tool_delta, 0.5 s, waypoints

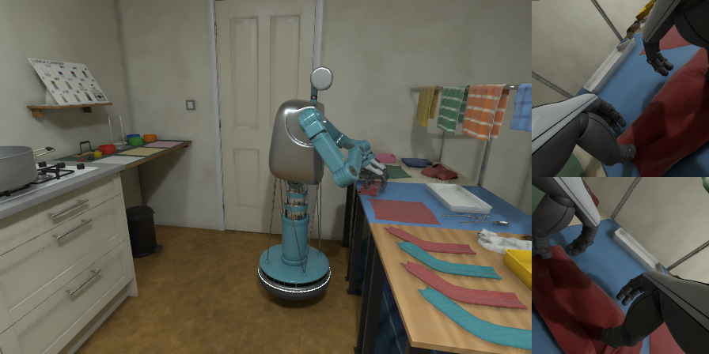R 598 513 1506, 3 100 -1, 95 -3 -32, 55, tips 15 12 124, 21 82 125, 4 82 125. L 668 519 1641, 2 100 -2, -86 3 52, 35, tips 15 -22 124, 21 -72 125, 4 -72 125. Base. Camera 1322, 0 29 96, 100 0 0

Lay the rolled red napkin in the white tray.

R499500511500500500501t500500500i500500500m500500500 L500500507500500500499t500501501i500500500m500500500 B500500500
